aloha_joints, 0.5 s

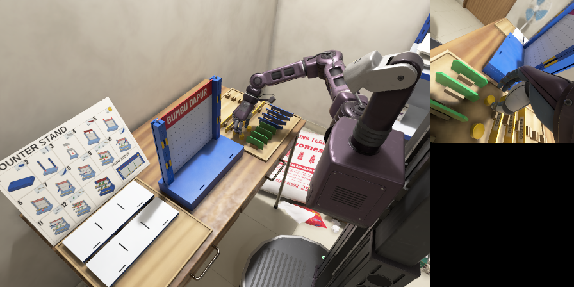R joints 97 75 -119 96 128 -50 -73, 427 -300 64, 0 0 -100, 29 96 0, 32, tips 12 17 105, 20 61 105, 5 62 106, -9 34 55, -19 34 49. Torso joints 572. Base. Camera 172 545 873, 29 -64 -72, -91 -41 0
[1.692, 1.311, -2.075, 1.681, 2.233, -0.870, -1.273, 0.39, 0.012, 0.017, 0.105, 0.020, 0.061, 0.105, 0.005, 0.062, 0.106, -0.009, 0.034, 0.055, -0.019, 0.034, 0.049, 0.572, 0.000, 0.000, 0.000]

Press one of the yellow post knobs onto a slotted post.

[1.643, 1.266, -2.147, 1.629, 2.310, -0.782, -1.384, 0.39, 0.013, 0.017, 0.105, 0.020, 0.062, 0.105, 0.005, 0.062, 0.106, -0.009, 0.034, 0.055, -0.018, 0.034, 0.048, 0.572, 0.000, 0.000, 0.000]
